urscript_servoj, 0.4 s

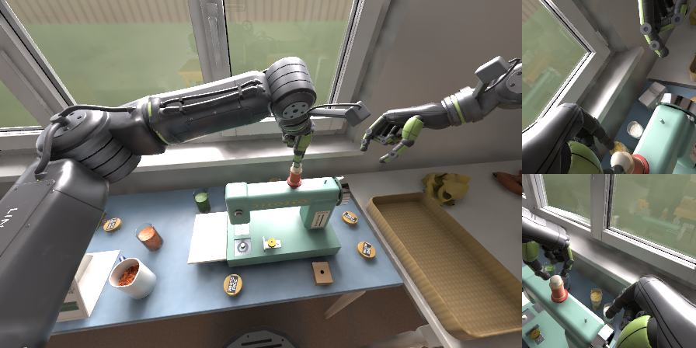R joints 95 82 -71 101 120 -74 12, 426 -321 381, -18 48 -86, 94 34 -1, 23, tips 15 21 124, 15 74 126, 6 43 74, -10 40 66, -21 39 60. L joints 102 1 -79 88 70 -81 58, 461 -150 350, 0 0 -100, -87 50 0, 10, tips 15 -29 124, 16 -65 125, 6 -43 74, -10 -40 65, -21 -39 59. Torso joints 420. Base. Camera 107 -13 635, 73 -8 -68, -11 -99 0
servoj([1.6537, 1.4299, -1.2442, 1.7563, 2.0970, -1.2831, 0.2094]) # right
rq_move(195) # right
set_thumb([0.015, 0.021, 0.124]) # right
set_index([0.015, 0.074, 0.126]) # right
set_middle([0.006, 0.043, 0.074]) # right
set_ring([-0.010, 0.040, 0.066]) # right
set_little([-0.021, 0.039, 0.060]) # right
servoj([1.7726, 0.0158, -1.3794, 1.5322, 1.2186, -1.4221, 1.0170]) # left
rq_move(228) # left
set_thumb([0.015, -0.029, 0.124]) # left
set_index([0.016, -0.065, 0.125]) # left
set_middle([0.006, -0.043, 0.074]) # left
set_ring([-0.010, -0.040, 0.065]) # left
set_little([-0.021, -0.039, 0.059]) # left
set_torso([0.420])
set_base([0.000, 0.000, 0.0000])

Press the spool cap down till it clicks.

servoj([1.6537, 1.4321, -1.2440, 1.7591, 2.0971, -1.2821, 0.2097]) # right
set_middle([0.006, 0.044, 0.074]) # right
servoj([1.7776, 0.0145, -1.3744, 1.5304, 1.2230, -1.4266, 1.0157]) # left
rq_move(199) # left
set_thumb([0.015, -0.021, 0.124]) # left
set_index([0.015, -0.072, 0.125]) # left
set_ring([-0.010, -0.040, 0.066]) # left
set_little([-0.021, -0.040, 0.059]) # left
set_base([0.000, 0.000, -0.0001])
